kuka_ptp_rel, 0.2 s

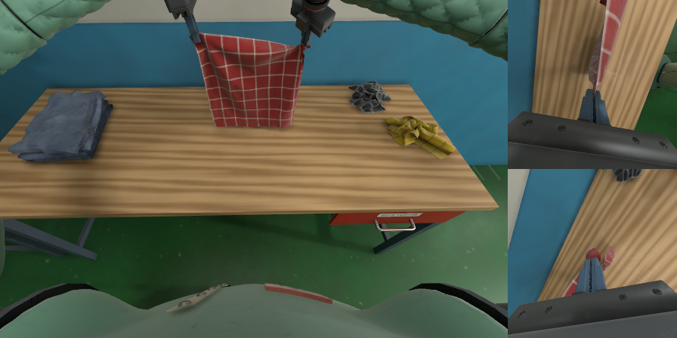R joints 91 42 -83 107 68 -89 111, 842 -161 1181, 44 -7 -90, -67 -69 -27, 2. L joints 87 41 -74 94 94 -96 -36, 845 175 1188, 1 -17 -99, -100 -1 0, 2. Torso joints 746. Base. Head 0 54. Camera 140 0 1494, 57 0 -82, 0 -100 0

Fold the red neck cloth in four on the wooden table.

R: PTP_REL {A1 -0.42, A2 1.11, A3 -0.63, A4 3.06, A5 -0.44, A6 0.00, A7 2.08}
R: GRIP(0.0)
L: PTP_REL {A1 -0.52, A2 1.49, A3 -0.62, A4 3.35, A5 0.14, A6 1.06, A7 1.75}
L: GRIP(0.0)
SET_torso({t1 1.4})
